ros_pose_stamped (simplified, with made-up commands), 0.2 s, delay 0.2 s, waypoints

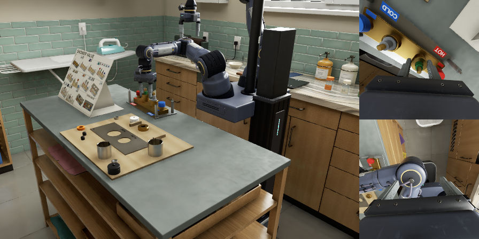R 371 70 346, 0 0 -100, 0 -100 0, 110. L 340 403 66, 0 0 -100, 89 46 0, 42. Base. Camera -947 1272 563, 70 -60 -38, -65 -76 1
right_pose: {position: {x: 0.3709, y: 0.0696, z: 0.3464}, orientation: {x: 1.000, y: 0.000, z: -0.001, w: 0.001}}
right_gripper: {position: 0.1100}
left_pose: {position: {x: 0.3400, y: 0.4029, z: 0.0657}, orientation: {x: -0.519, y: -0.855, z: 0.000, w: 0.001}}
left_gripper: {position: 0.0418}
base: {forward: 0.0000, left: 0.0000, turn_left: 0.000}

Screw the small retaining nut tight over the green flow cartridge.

right_pose: {position: {x: 0.3708, y: 0.0695, z: 0.3463}, orientation: {x: 1.000, y: 0.000, z: -0.001, w: 0.000}}
left_pose: {position: {x: 0.3403, y: 0.4031, z: 0.0664}, orientation: {x: -0.838, y: -0.546, z: 0.000, w: 0.001}}
left_gripper: {position: 0.0303}
base: {forward: 0.0005, left: 0.0001, turn_left: 0.000}
